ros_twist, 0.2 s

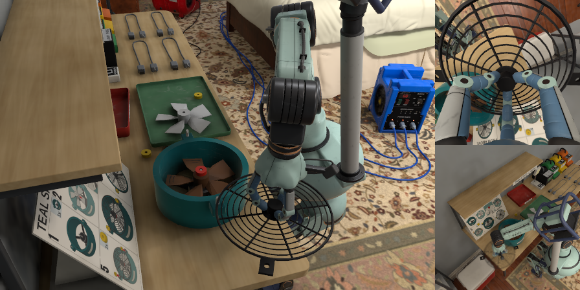R 263 474 176, 1 -1 -100, 84 55 0, 25, tips 0 -23 145, 16 9 144, -17 10 144. Base. Camera 529 974 772, -22 -75 -62, -96 27 1

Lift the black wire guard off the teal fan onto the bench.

twist: {linear: {x: -0.028, y: 0.056, z: -0.243}, angular: {x: -0.01, y: -0.01, z: -0.02}}
gripper: {position: 0.010}
thumb: {thumb_x: 0.000, thumb_y: 0.000, thumb_z: 0.000}
index: {index_x: 0.000, index_y: 0.000, index_z: 0.000}
middle: {middle_x: 0.000, middle_y: 0.000, middle_z: 0.000}
cmd_vel: {linear: {x: 0.000, y: 0.000}, angular: {z: 0.00}}
